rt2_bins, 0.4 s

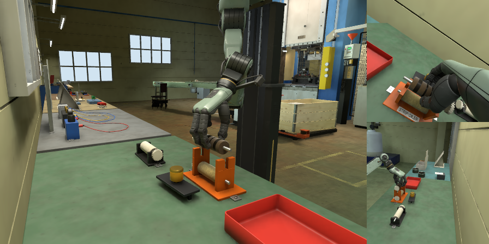R 486 453 135, 0 9 -100, 100 4 0, 33, tips 20 30 148, 31 82 149, 8 82 149, -14 49 71. Base. Camera 873 1032 330, -44 -88 -19, -90 45 0

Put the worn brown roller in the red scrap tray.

0 129 174 165 128 120 144 215 128 128 128 128 128 128 128 128 128 128 129 126 128 128 128
